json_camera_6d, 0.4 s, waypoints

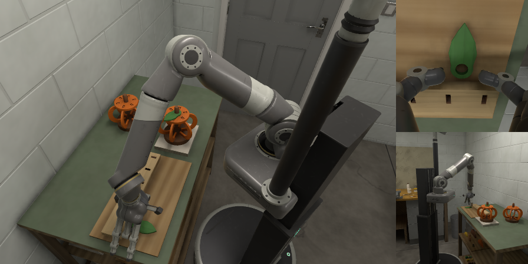R -221 334 954, -4 69 72, -30 68 -67, 48, tips 0 -37 159, 30 124 157, 0 35 161, -30 124 157. Base. Camera 971, 4 -69 -72
{"arm": {"position": [-0.221, 0.334, 0.954], "rotation": [0.954, 0.242, -0.180, -0.299, 0.683, -0.667], "gripper": 0.048, "thumb": [0.000, -0.037, 0.159], "index": [0.030, 0.124, 0.157], "middle": [0.000, 0.035, 0.161], "ring": [-0.030, 0.124, 0.157]}, "base": [0.000, 0.000, 0.000]}

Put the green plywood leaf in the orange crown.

{"arm": {"position": [-0.222, 0.354, 0.975], "rotation": [0.954, 0.242, -0.179, -0.299, 0.682, -0.667], "gripper": 0.040, "thumb": [0.000, -0.033, 0.158], "index": [0.030, 0.125, 0.157], "middle": [0.000, 0.030, 0.160], "ring": [-0.030, 0.124, 0.157]}, "base": [0.000, 0.000, 0.000]}
